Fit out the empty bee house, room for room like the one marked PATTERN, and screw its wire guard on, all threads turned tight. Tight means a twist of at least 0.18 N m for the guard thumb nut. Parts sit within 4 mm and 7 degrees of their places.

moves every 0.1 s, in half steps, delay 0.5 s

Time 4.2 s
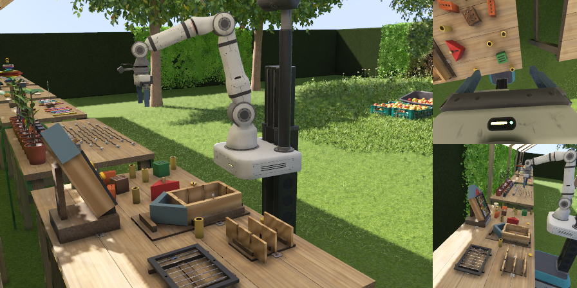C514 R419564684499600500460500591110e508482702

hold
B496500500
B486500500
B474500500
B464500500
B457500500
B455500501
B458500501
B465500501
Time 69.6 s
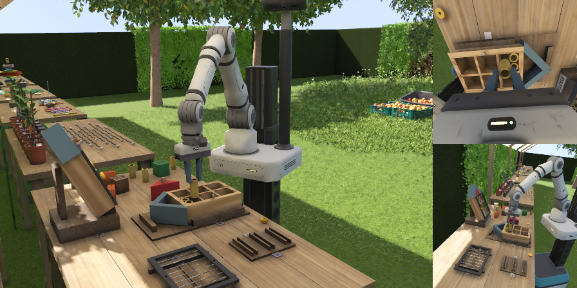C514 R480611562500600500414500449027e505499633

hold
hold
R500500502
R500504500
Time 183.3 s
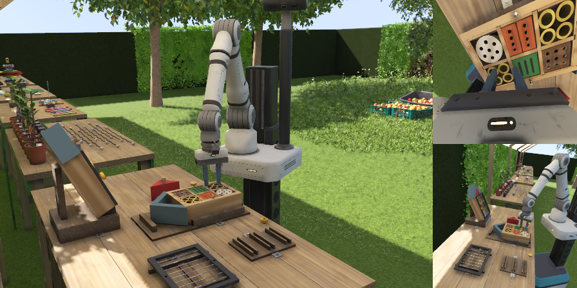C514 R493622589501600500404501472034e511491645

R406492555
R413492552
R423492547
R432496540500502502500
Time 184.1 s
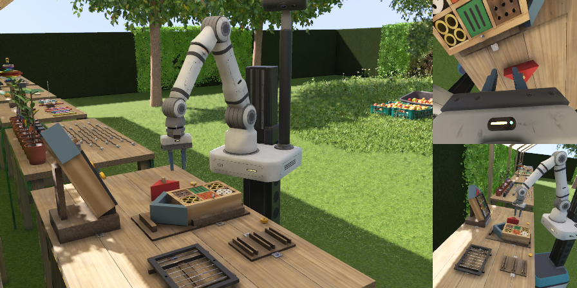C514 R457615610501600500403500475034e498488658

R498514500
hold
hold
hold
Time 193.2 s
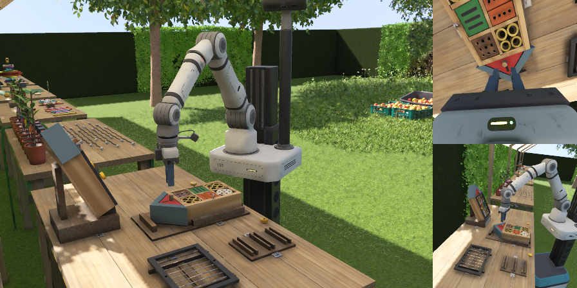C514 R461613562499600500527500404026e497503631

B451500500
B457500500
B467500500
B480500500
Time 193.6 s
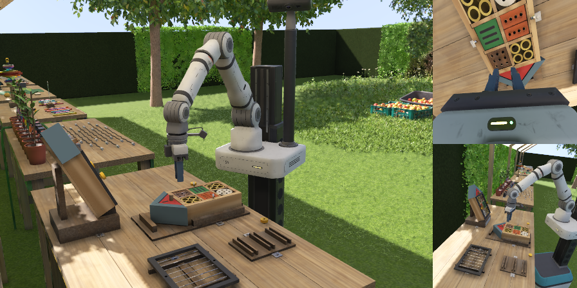C514 R470612576499600500527500404026e506503645

hold
hold
hold
hold
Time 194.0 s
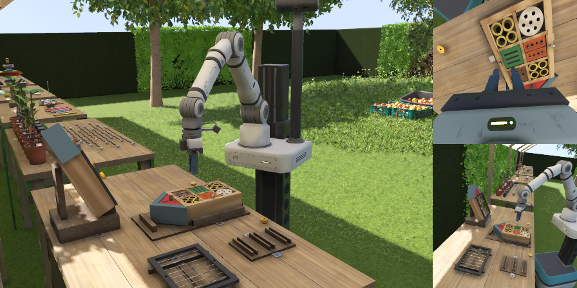C514 R480612591499600499527500404026e515503660

hold
hold
hold
hold
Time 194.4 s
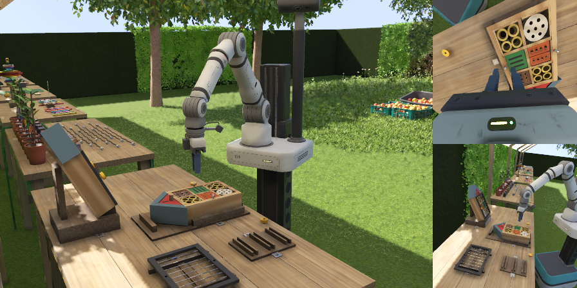C514 R481612593499600500527500404026e516503662

B501500501
B503500507
B507500518
B511500532
R502500498 B516501546
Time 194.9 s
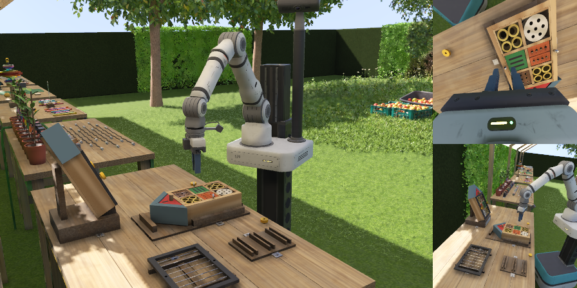C514 R480612593499600500527500404026e516503662

B520502559
R502500498 B524503571
R502500498 B527505580
R502500500 B531507587
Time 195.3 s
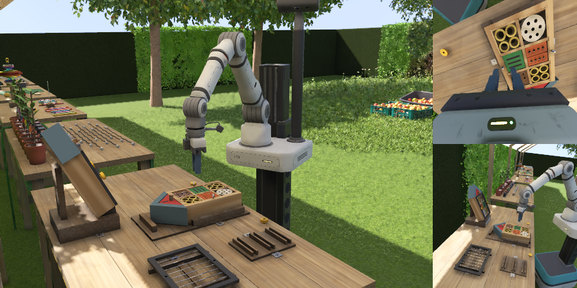C514 R482612589499600499529500404026e517503659

B533509590
B535511592
B536513591
R502500500 B537517588
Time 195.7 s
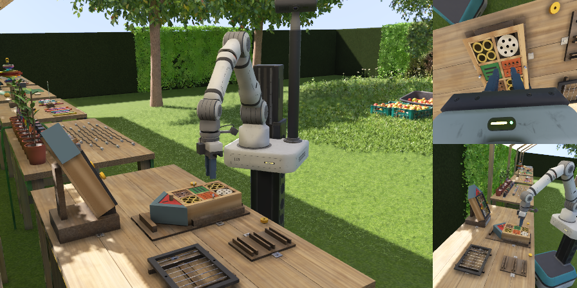C514 R500612572499600499544500410026e523503646

B538519588
B538522588
B536525583
B533526578
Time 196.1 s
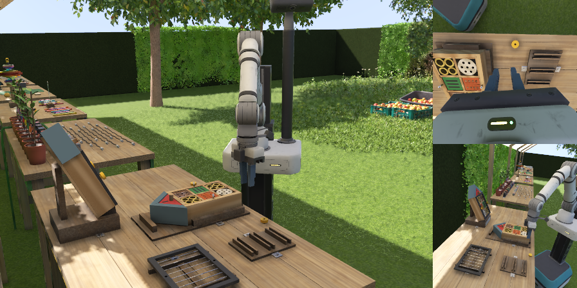C514 R532612552500600499564500423026e536503630

B531530568
R500500498 B527532558
B523534550
B519536536
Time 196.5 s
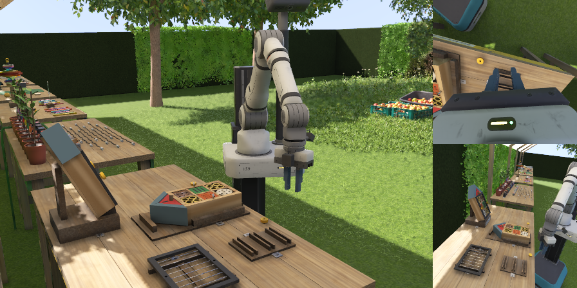C514 R568613539500600499581500441026e552503615

R498500500 B513538525
B508539515
B503541503
hold
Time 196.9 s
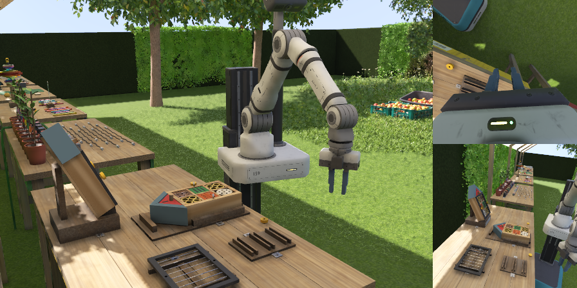C514 R597612534500600499591500458026e567503606

R498500500
hold
hold
hold
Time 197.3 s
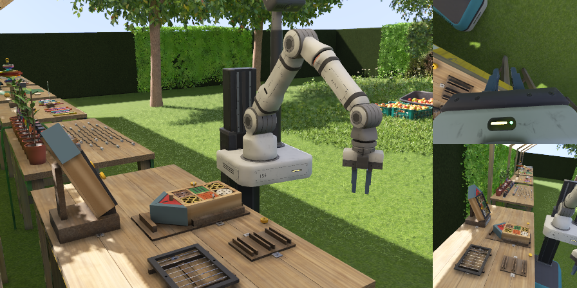C514 R609612533500600499594500466026e573503602

hold
hold
hold
hold
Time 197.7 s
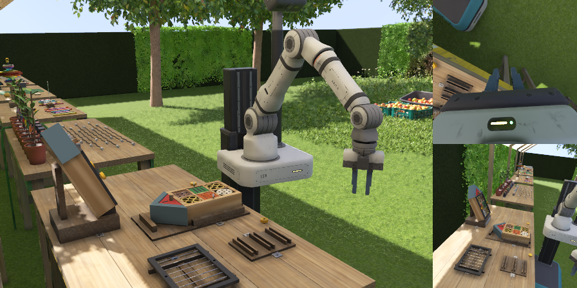C514 R607613531500600499593500464026e573503602

R480502496500502500500 B500500500
R459504492500504500500
R435508484500506500500
R423506489500508500500
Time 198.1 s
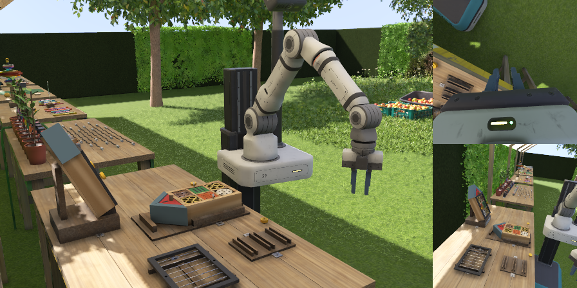C514 R607612532500600499593500464026e573503602

R405506485500510500500
R386514475500514500500
R374514474500516500500
R370510476500518500500
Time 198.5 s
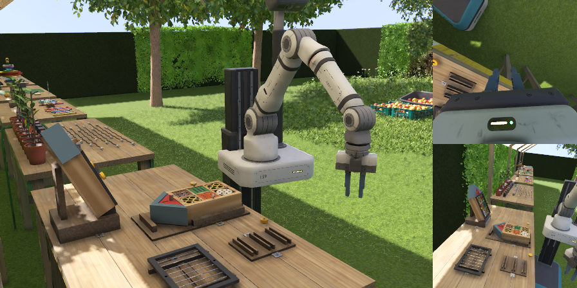C514 R598614528500600499592500461026e569503600

R370512474500520500500
R370514470500522502500
R370512472500522502500
R370512474500522500500
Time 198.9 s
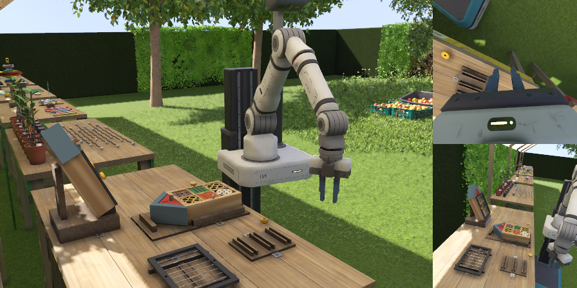C514 R575616524500600499588499453026e558502598

R370514472500522500500
R370514472500522502500
R372512474500522502500
R372512474500520502500
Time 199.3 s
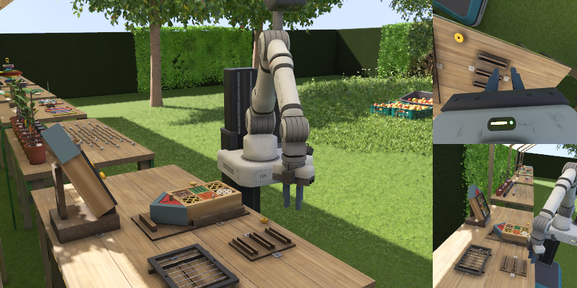C514 R544619517500600500578500438026e545505593

R372514472500520500500
R372514472500520500500
R376514474500518500500
R384512475500514502500
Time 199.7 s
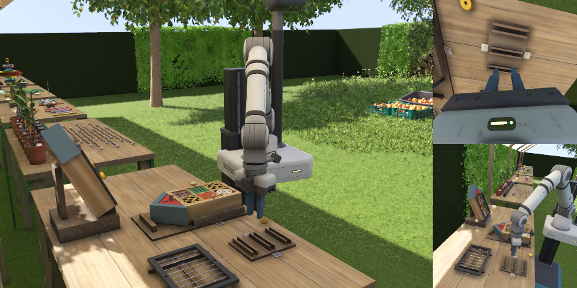C514 R519621512500600500569500427026e532511588

R396512476500512502500
R410512479500510502500
R427516485500508500500
R445520489500506500500
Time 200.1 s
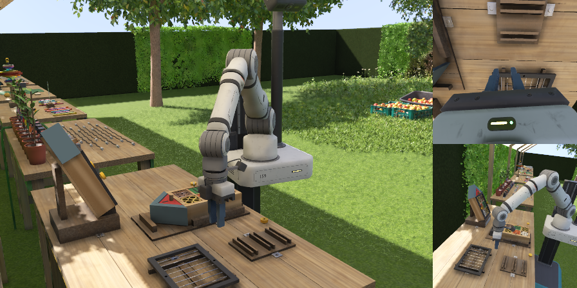C514 R492624506501600500558500418026e518521583

R469524493
R488524497
R498516500
hold
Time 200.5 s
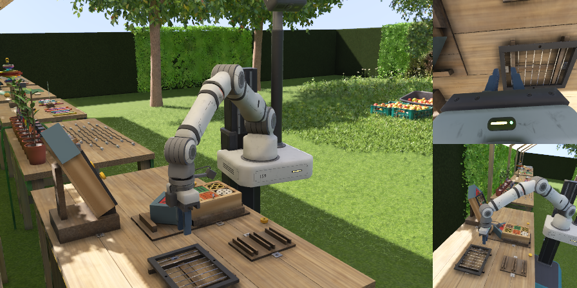C514 R472627501500600500551500414026e507533579

hold
hold
hold
hold
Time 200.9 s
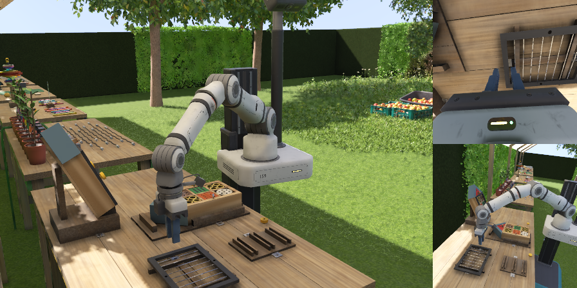C514 R468632500500600501550500413026e505538578

hold
R502522498
R504542496498498500500
R504546496
R500534500500498500500
R500520500
R500512500
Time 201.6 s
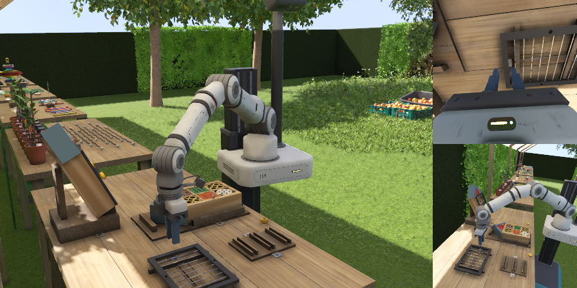C514 R468633500500600500550500413026e505539577

hold
hold
R500500500500500500474
R500500500
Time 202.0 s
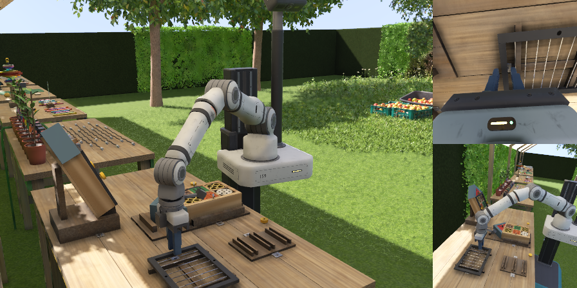C514 R469641500500600500551500414026e504543576

hold
hold
hold
hold
hold
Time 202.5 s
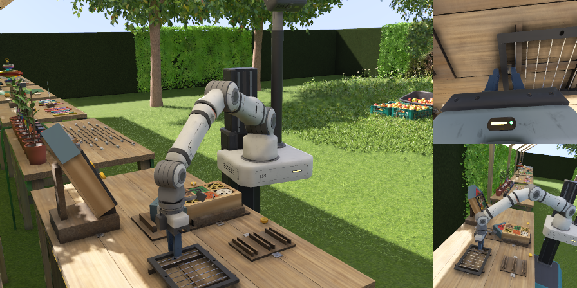C514 R469642500500600500551500414026e504543575

hold
R500480502500502500500
R503460508500506500500
R511446527498512500500
R522442548498518500500
R533442573500530500500
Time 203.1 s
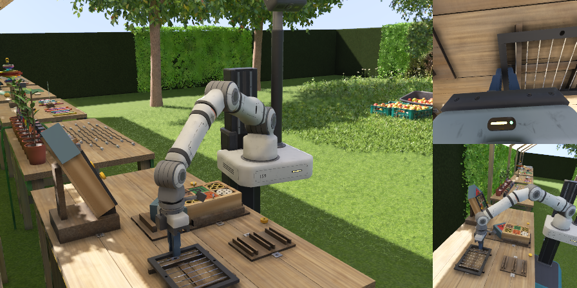C514 R469642500500600500551500414013e504543575

R543446597500542500500
R550456609500552500500
R552464613500558498500
R551472615502562498500
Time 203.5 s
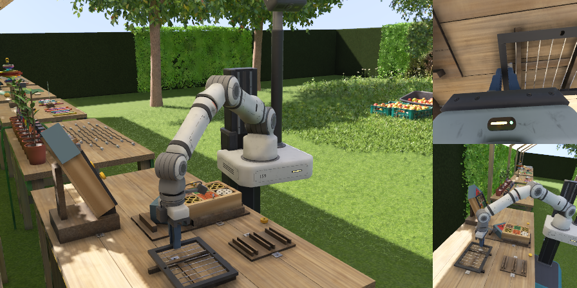C514 R471632505500600499544500410013e506531580

R551476615502566498500
R551478617500566500500
R551480617500566500500
R551480615500566500500
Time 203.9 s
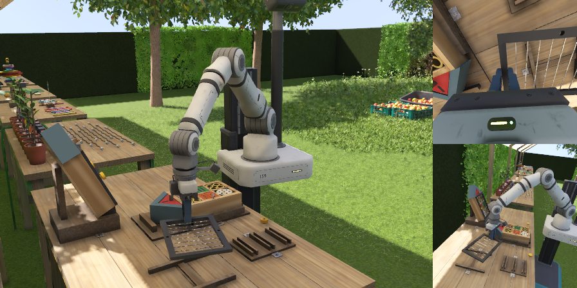C514 R479623524499600499514499401013e513510595

R552480613502564498500
R550480609502556498500
R546482603500548500500
R542484590500540500500
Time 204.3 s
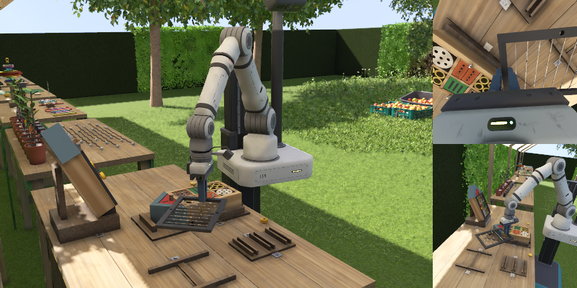C514 R491618552500600499461499408013e521495612

R535488578500532500500
R526500561502524500500
R520512546502516500500
R512522525500508500500
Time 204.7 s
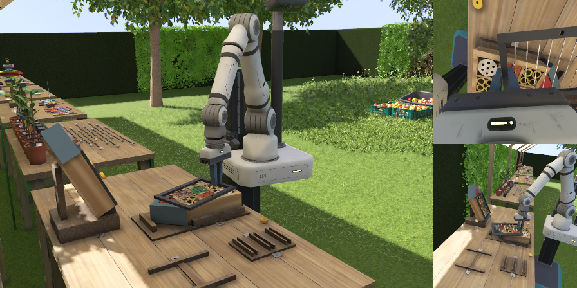C514 R501615573500600500429500430013e529486630

R503524508
R500514500
hold
hold
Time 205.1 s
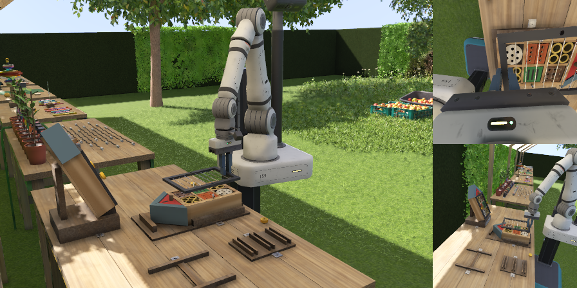C514 R508614589500600500415500447013e534482640

hold
hold
hold
R500500500
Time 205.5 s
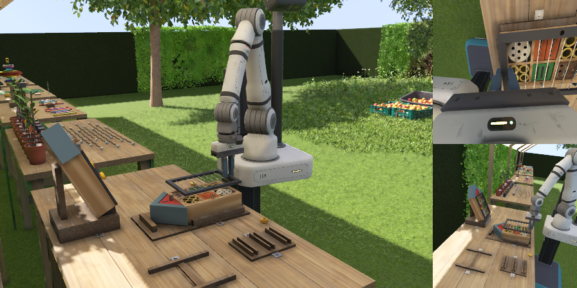C514 R509618591501600500414500449013e533483638

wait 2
R498510496
R497522492498500502500
R499524494
R500516498
R502508502
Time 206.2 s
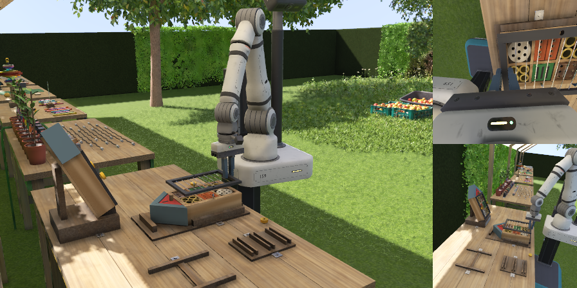C514 R509618591501600500414500449013e533483638

hold
R500502502
R498502502
R498506500
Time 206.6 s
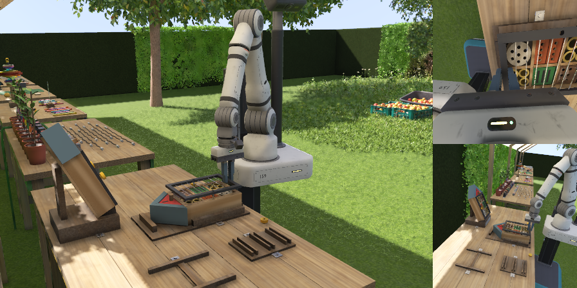C514 R508622589500600499414499449013e531484633

R498510498
hold
hold
hold
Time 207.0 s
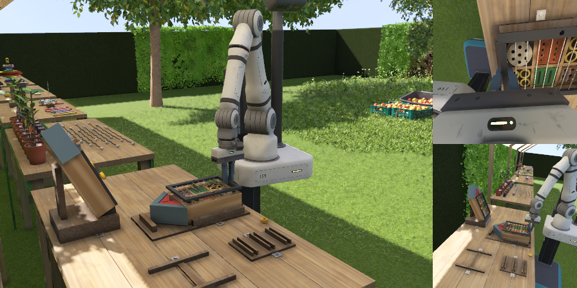C514 R508623590500600499414499449013e530485632

R500504500
R500510500
R500510500
R500506500500500500512
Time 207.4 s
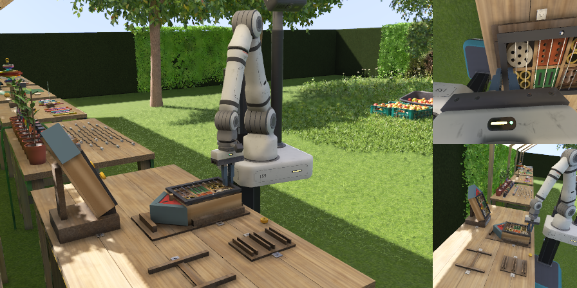C514 R508625590500600499414499449013e529485631

R500502500
R500502500
hold
hold
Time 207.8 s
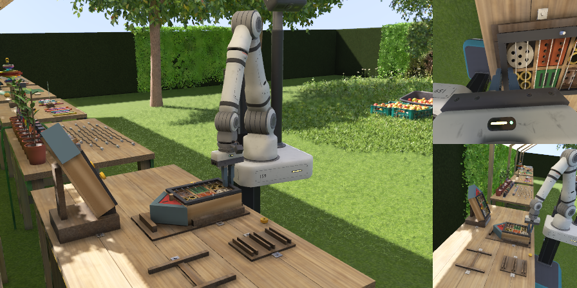C514 R508626590500600499414500449013e528486629

hold
R500480500
R502462496500498500500
R520464476500490500500
R541478450500478500517
